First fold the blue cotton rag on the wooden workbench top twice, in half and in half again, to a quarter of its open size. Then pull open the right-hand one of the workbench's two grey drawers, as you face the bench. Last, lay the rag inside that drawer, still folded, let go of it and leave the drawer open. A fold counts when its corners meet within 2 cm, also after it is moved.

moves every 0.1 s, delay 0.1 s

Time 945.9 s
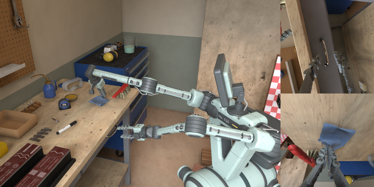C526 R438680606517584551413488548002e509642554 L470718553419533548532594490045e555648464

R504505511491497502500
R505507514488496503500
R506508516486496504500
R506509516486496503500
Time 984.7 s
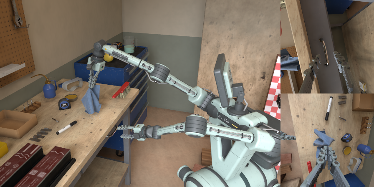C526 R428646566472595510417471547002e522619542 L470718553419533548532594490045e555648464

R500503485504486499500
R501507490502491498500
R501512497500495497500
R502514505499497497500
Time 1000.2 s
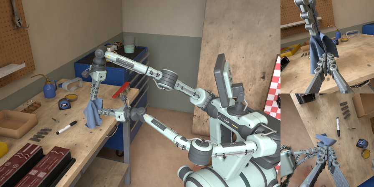C526 R437646530476597503440483578002e530619522 L446669530412518544544500590002e556661440

hold
hold
hold
hold
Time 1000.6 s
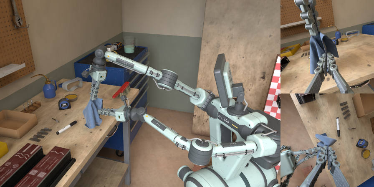C526 R437646530476597503440483578002e530619522 L446669530412518544544500590002e556661440

hold
hold
hold
hold
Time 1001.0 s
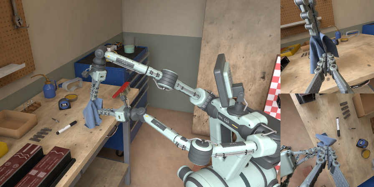C526 R437646530476597503440483578002e530619522 L446669530412518544544500590002e556661440

hold
R499500503500502500500 L500499500497500502500
R498500506499505501500 L500497501493501504500
R496500511498510503500 L499494502487501506500
R494499514498513504500 L498492501482500508500
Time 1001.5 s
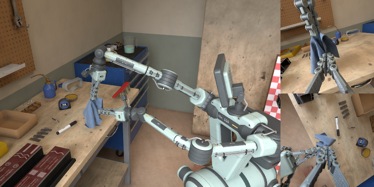C526 R437646531476597504443483580002e530619523 L446668531412517543545506589002e557660440

R493499517498515505500 L497491501479501510500e501478509
R492500518498517505500 L497490502477502510500e502477510
R492500518498517506500 L497490502478502509500e503475511
R493500518498516506500 L496490502480502509500
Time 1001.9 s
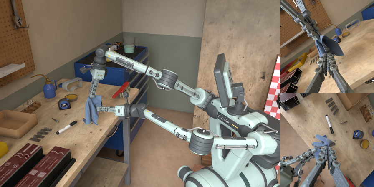C526 R434646538470595507464482592002e530619522 L445664531410517540543539581002e557651444

R494500516499515505500 L494490503482502508500
R494500516500516505500 L491491505483503507500
R494501517500516506500 L488490506484503506500
R493502517500516506500 L486490508485503506500
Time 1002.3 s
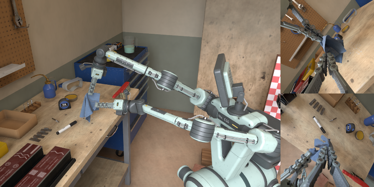C526 R431646546465593513489482598002e530620521 L442660533409517538539565565002e559641450

R493502517501515505500 L486490509486502506500
R495502516501514505500 L487491509487502506500
R497502513501511504500 L491493507487502505500
R500503511501508502500 L495496506488502505500e502498514
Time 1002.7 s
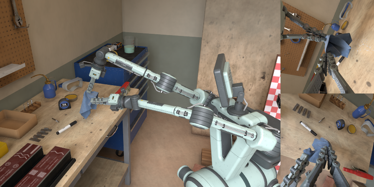C526 R428647553461590522513482598002e529623520 L436656536409517538535581547002e560635463

R506507508500506501500 L503502504489502504500e499502500
R512513504500504500500 L511510502490502503500
R520519501500502499500 L518516500490502503500
R524525501500501498500 L522522500490502502500
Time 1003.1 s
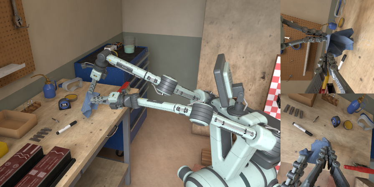C526 R430650557462589526523482596002e530625516 L437657538409518538531590531002e560634464

R522529499500501498500e516504477 L521525499491502500500
R518530497500502498500 L517525497491502500500
R510529491500502497500 L510524491490502500500
R502529484500501497500 L503524485490502500500
